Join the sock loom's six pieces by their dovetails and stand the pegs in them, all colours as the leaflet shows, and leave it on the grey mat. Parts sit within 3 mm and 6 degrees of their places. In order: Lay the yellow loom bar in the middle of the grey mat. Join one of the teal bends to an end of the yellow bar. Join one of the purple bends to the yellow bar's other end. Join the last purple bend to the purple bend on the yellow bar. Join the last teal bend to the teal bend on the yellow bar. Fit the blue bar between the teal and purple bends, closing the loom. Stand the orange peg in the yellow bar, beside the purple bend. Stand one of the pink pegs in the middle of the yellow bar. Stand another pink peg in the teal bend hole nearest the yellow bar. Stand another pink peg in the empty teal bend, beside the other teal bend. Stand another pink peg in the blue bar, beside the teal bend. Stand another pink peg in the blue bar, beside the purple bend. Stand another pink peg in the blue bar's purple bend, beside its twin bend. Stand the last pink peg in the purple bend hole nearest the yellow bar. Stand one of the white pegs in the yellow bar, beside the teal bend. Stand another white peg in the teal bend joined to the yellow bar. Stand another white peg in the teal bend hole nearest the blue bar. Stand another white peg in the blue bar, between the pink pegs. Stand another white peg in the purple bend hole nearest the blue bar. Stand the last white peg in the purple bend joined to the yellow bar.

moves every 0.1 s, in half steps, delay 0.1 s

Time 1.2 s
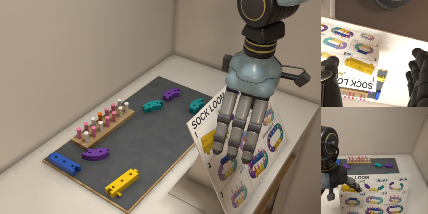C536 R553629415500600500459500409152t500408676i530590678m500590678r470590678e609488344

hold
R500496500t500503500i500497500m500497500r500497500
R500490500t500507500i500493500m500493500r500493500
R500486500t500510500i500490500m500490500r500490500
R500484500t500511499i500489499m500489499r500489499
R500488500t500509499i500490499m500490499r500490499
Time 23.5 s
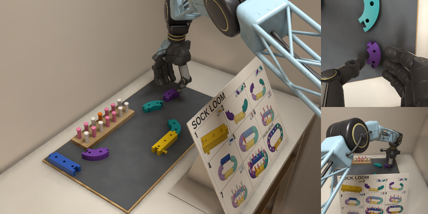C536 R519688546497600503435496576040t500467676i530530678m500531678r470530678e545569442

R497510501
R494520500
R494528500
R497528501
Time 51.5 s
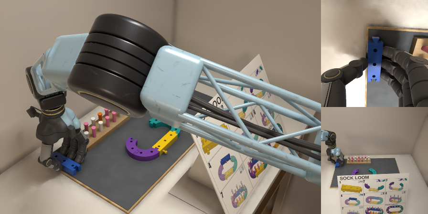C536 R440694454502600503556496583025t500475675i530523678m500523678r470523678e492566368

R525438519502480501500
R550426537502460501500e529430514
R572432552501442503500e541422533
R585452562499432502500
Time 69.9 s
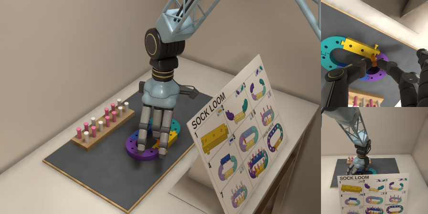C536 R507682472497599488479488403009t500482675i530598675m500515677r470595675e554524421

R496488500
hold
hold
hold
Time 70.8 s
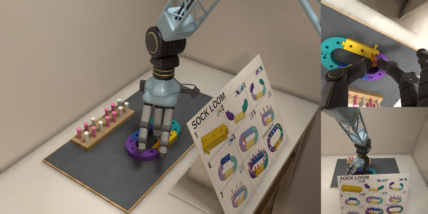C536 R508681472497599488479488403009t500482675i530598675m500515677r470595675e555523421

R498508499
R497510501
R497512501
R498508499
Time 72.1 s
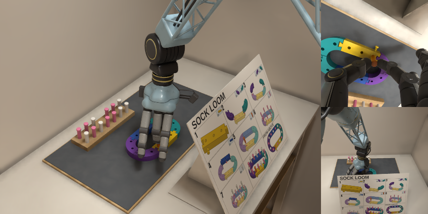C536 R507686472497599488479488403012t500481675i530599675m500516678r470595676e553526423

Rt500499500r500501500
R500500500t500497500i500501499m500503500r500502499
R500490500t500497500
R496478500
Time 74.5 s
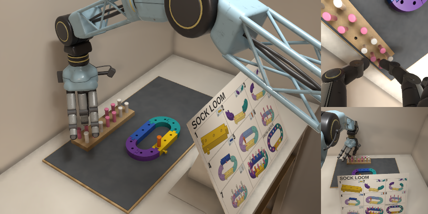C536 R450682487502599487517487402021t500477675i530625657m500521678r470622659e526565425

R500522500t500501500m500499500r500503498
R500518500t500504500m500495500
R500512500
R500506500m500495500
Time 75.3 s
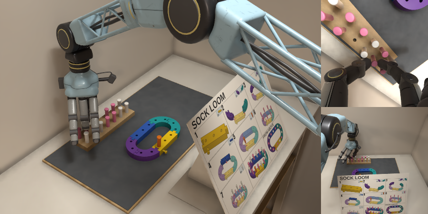C536 R450687487502599487517487402011t500481676i530624657m500516678r470625657e525567426

R500482500i500493506m500484493r500490508
R503454499t500510496i500492506m500484493r500493505
R510430497t500510496i500492506r500496503
R532414495i500492506r500498501
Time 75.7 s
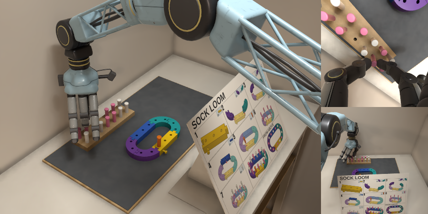C536 R450681487502599487517487402009t500482675i530615665m500514677r470609670e527561425

R559420491i500492505
R593442487i500492505r500501499
R618466484i500493504m500485494
R632486481i500493504e572406492
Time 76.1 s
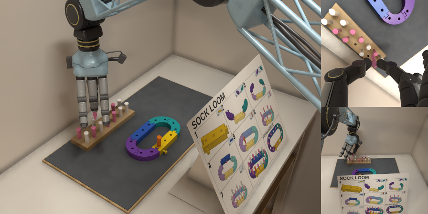C536 R464667485502599488517488402009t500482675i530606671m500514677r470604673e538541423

R636498483e569420493
R637516481i500495502r500504497e566436496
R634532482e561452503
R623552482i500497501e551474512
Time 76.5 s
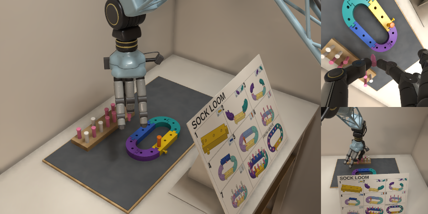C536 R491668481502599488517488402009t500482675i530599675m500514677r470603673e552526422

R605562486i500496502e538494519
R571554489e521504517
R539534494e511506511
R514512497e502504505
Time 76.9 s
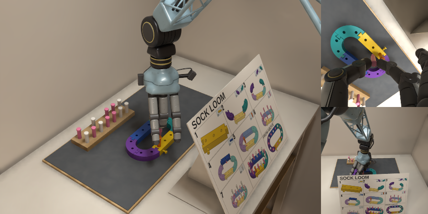C536 R510679478502599487517487402009t500482675i530595676m500514677r470602674e558526425

R504504500e499502502
Re498500499
hold
hold
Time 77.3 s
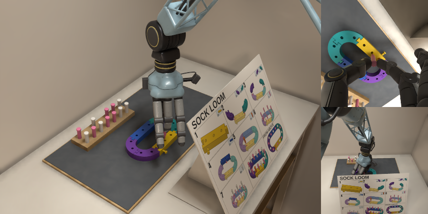C536 R511680478502599487517487402009t500482675i530594677m500514677r470602674e558526425

R504506501
R507514503502500501500
R506516502
R501512498
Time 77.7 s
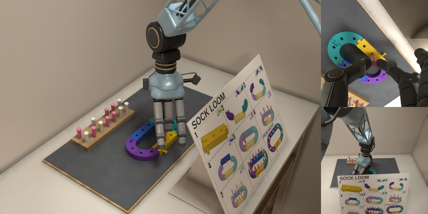C536 R512682479502599488517488402009t500482675i530594677m500514677r470602674e558527426

R499510497
R498512499
hold
R498504499
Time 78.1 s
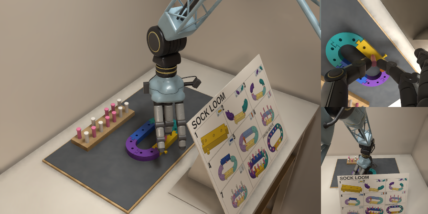C536 R512684478502599488517488402009t500482675i530594677m500514677r470602674e557528427

hold
hold
hold
R502506501
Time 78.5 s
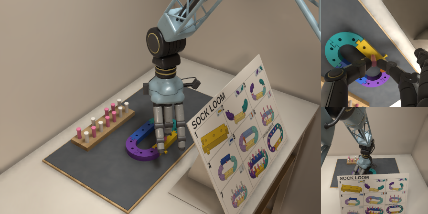C536 R512684478502599488517488402009t500482675i530594677m500514677r470602674e557528427

R502512501t500508497m500489496r500505497
R502514501t500503499m500496499r500502499
R500508500t500499500m500501500r500501500
Rr500499500
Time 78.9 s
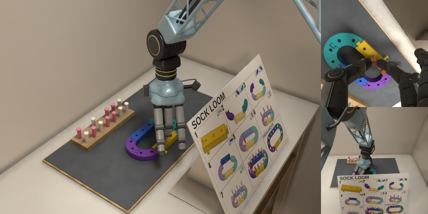C536 R512686478502599488517488402010t500482675i530594677m500515678r470603674e557529428

Rt500498500
Rm500500499r500498501
R500498500t500497500i500506497m500503499r500501500
R500490500t500497500m500504500
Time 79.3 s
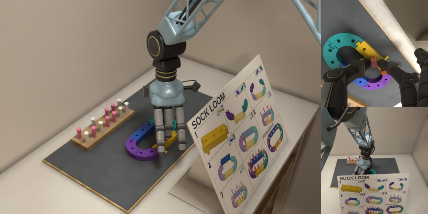C536 R512686478502599488517488402014t500479675i530595676m500517677r470601674e557530428

R498480499i500505498r500503499
R491464501500502500500i500513493r500511492
R476456501500506500500i500516490r500516488
R442466501500516500500t500500501i500516490r500514490
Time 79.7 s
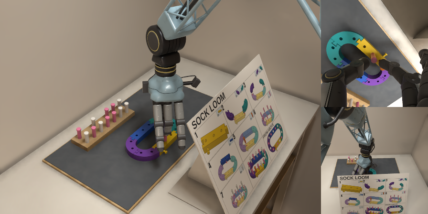C536 R510680479502599488515488402019t500477675i530608670m500520678r470607671e557526426

R409484501500526500500i500513490m500501501e450518485
R383496503500532500500i500510492r500514488e432536486
R372500503500536500500i500507494r500510491e426546486
R368500501499538502500r500509492e426552486
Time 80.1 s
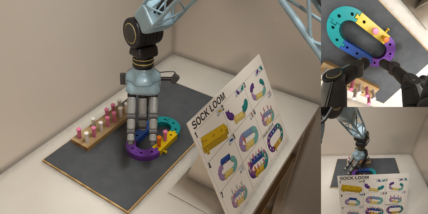C536 R488678479499599488494488401021t500477676i530622659m500521678r470618663e545532423

R366500503499538502500
R367500503499536502500i500501499r500506495
R369500504500536500500i500501499r500503497
R383504503502534501500r500504496
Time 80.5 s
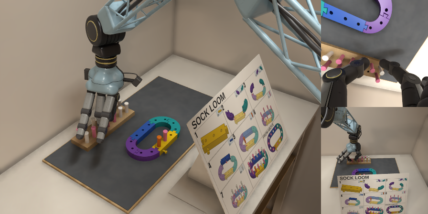C536 R461678480496599487468487406020t500477676i530624657m500521678r470623659e531545420

R397506500501528503500r500502498
R433512501501518503500
R464518503501510503500
R488514502
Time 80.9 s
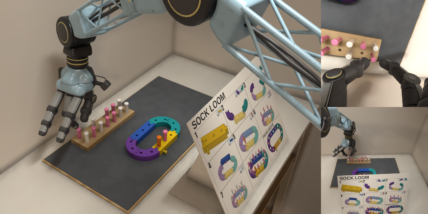C536 R446680480494599488455487412020t500477676i530625657m500521678r470625657e523556418

R498506499
hold
hold
hold
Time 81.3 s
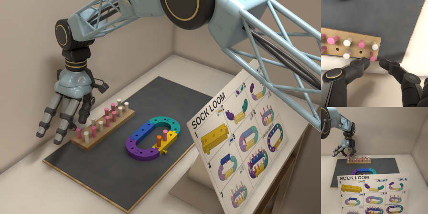C536 R445681480494599488455487412020t500477676i530625657m500521678r470625657e523556418

hold
R501508503
R501518503
R502526501
R500522500t500502500m500497500
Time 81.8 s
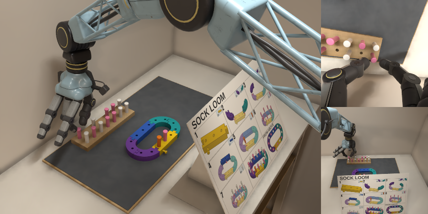C536 R446684481494599488455487412020t500477676i530625657m500521678r470625657e523558419

R500516500t500506500m500494500
R500512500
Rt500503499m500496498r500499501
R500502500t500506498i500496504m500491497r500496504
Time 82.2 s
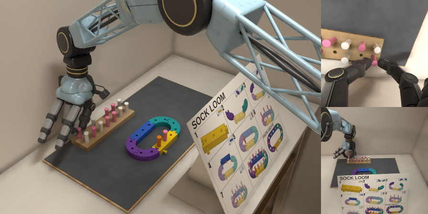C536 R446687481494599488455487412012t500481676i530625657m500517679r470625657e522560420

Rt500509496i500493506m500486494r500493506
R500500500i500493506m500485494r500493506
R500492500t500509496i500492506r500492506
R500480500i500492506r500492506
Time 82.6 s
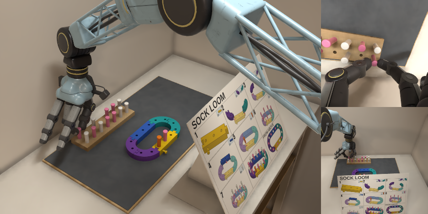C536 R446687481494599488455487412009t500482675i530617663m500515678r470617663e522560420

R502454501i500492506r500492506
R509432499i500492505r500492505e508456486
R531416504i500492505r500492505
R557420508t500509497i500492505r500493504
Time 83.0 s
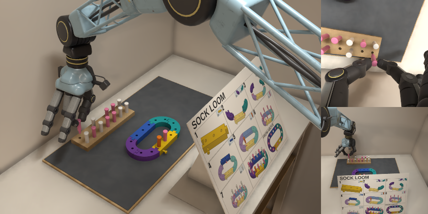C536 R448675481493599489455487412009t500483675i530607670m500515678r470607670e525551417

R592440517i500492505r500493504
R619466521
R631488522i500497502r500495503
R635496523
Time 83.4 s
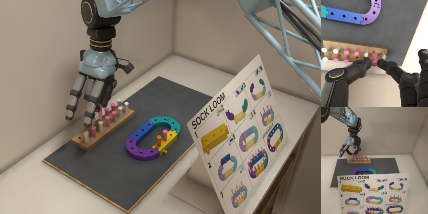C536 R469666485493599489455487412009t500483675i530600675m500515678r470601674e538535418

R635500523
R637502524t500508497i500501499m500487495e561460514
R636514522
R633530523
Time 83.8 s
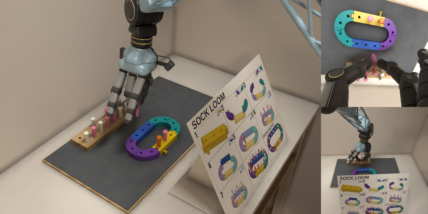C536 R497667489493599489455487412009t500483675i530601674m500515678r470599675e551526421

R621552520i500498500
R605564518
R569556510i500496502
R538532507i500496502m500488495
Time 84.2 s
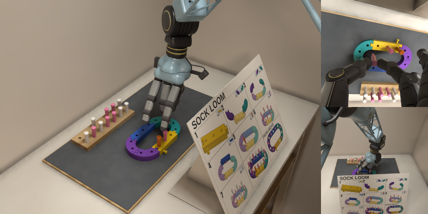C536 R518678493493599488455486412009t500482675i530598675m500515678r470599675e561527428

R514512501
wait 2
R500500500
hold
R502502501503502499500
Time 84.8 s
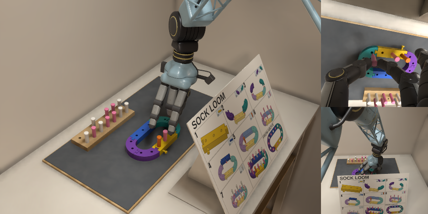C536 R520680493493599488455487412009t500483675i530595676m500515678r470599675e561528429

R506504500504500500500
R507506498504500500500
R505506498
R499508497
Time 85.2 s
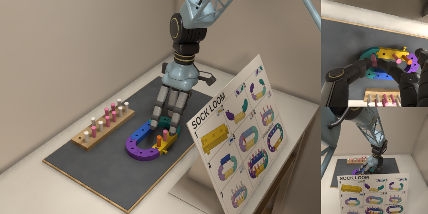C536 R521681493494599491454489412009t500483675i530595676m500515678r470599675e561527429

R496508499
R497510501
R497510501
R498510499
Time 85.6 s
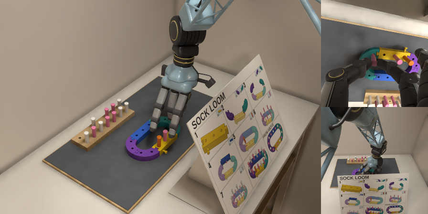C536 R521683493494599491454489412009t500483675i530595676m500515678r470599675e561529429

hold
R500500500
hold
hold
R500506500
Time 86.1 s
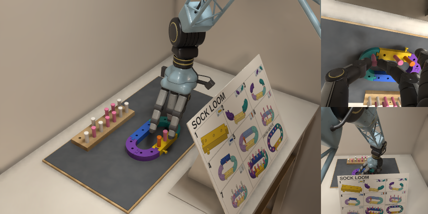C536 R520684493494599491454489412009t500483675i530595676m500515678r470599675e560529430

R502512501t500506498m500491497
R502514501t500502499m500497499
R500508500t500499500m500501500
R501504498
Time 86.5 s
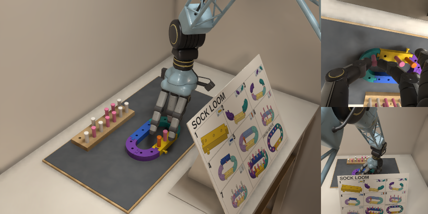C536 R520686493494599491454489412010t500482676i530595676m500516678r470599675e560531431

Rt500499500
Rt500499500m500501500
R500498500t500497500m500503500
R500492500t500496500
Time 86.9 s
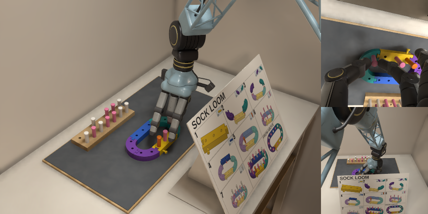C536 R521686493494599491454489412014t500480676i530595676m500517678r470599675e560530430

R495482502500498500500t500497500i500502499r500502499
R479468509500492500500i500515492m500502500r500513492
R457460517500484500500i500519489r500515491e484500491
R424468528500474500500i500522486r500515490e468524500
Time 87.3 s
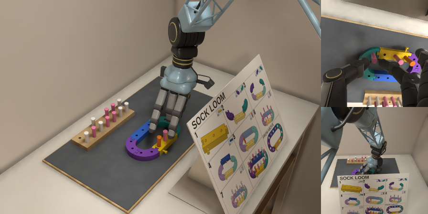C536 R518681494494599491457489410019t500477676i530603673m500520678r470605672e559529429

R399486537498464499500i500516489r500512491e454554514
R383498546498460499500i500511491r500509493e448576522
R380500547498458499500r500509493e445590525
R386500543500460500500i500503497e445594524
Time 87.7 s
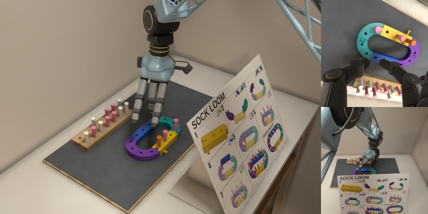C536 R498678502497599488481488403020t500477676i530621660m500521678r470620661e549543433

R393502542500462500500i500503497e448598518
R404504537500466500500i500503497r500502498
R414506533500470500500i500503497r500503497
R430510526502474501500i500503497
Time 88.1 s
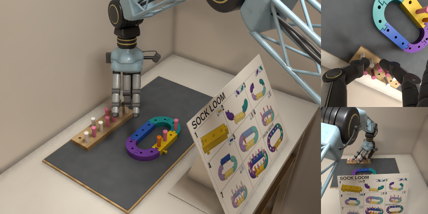C536 R477678510501599486507486401020t500477676i530618662m500521678r470622659e539564436

R452516518502484501500i500507494
R475518509502492501500i500507494
hold
hold
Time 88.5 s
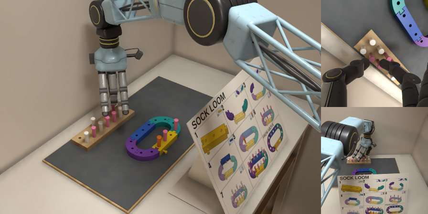C536 R468681513503599487517487402020t500477676i530623659m500521678r470622659e535576437

hold
R500500500
hold
hold
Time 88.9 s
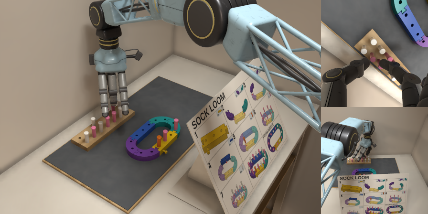C536 R468681513502599487517487402020t500477676i530625657m500521678r470622659e535575437

R497508501
R497516501
R497524501
R498522499t500502500m500499500r500502498
R500518500t500505500m500495500
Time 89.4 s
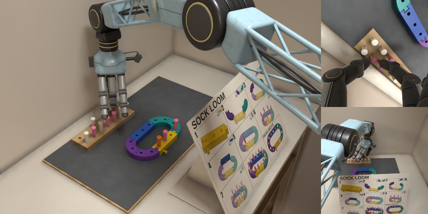C536 R468685514502599487517487402020t500477676i530625657m500521678r470622659e535579437

R500510500
R500504500t500505500m500495500r500503497
Rt500502499i500499500m500497499r500503497
R500500500t500506497i500497503m500491496r500501499
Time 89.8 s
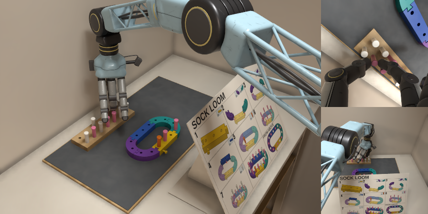C536 R468687514502599487517487402012t500482676i530625657m500517678r470621660e535580437

Rt500509496i500493506m500485493r500497503
R500494500t500510496i500492506m500484493r500493505
R500482500t500510496i500492506r500492506
R503456499i500492506r500492506
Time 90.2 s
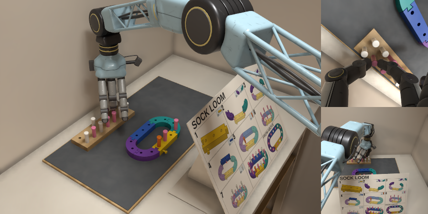C536 R468686514502599487517487402009t500482675i530617663m500515677r470615665e535579437

R507434498500504500500i500492505r500492505
R526418495500518500500i500492505r500493505
R549420491500532500500i500492505r500496503
R575440489500550500500i500492505r500496502
